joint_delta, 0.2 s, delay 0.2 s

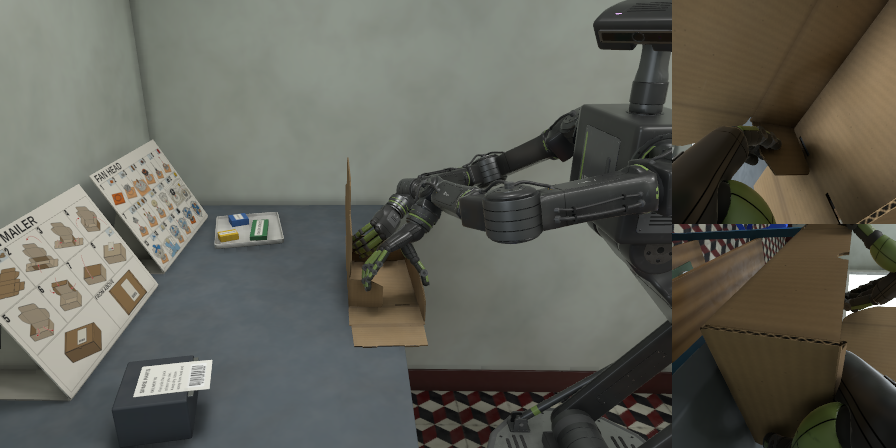R joints 45 42 -55 90 72 -33 -79, 605 -154 32, 76 1 -65, -1 100 0, 5, tips 15 31 124, 22 50 125, 4 51 124, -13 51 122, -28 51 110. L joints 82 13 -98 89 44 -98 75, 529 75 56, -7 42 -90, -99 -10 3, 96, tips 15 18 119, 23 -112 120, 2 -113 121, -13 -113 119, -28 -110 98. Torso joints 383. Base. Camera 610 1115 605, 5 -93 -36, -100 -4 -2

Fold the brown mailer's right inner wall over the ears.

R503504503502506498499495t502522493i498488495m501496498r501495498l501497499 L498562526548518576516500t500500500i481509501m520502500r500500500l500499500 T497 B500500500
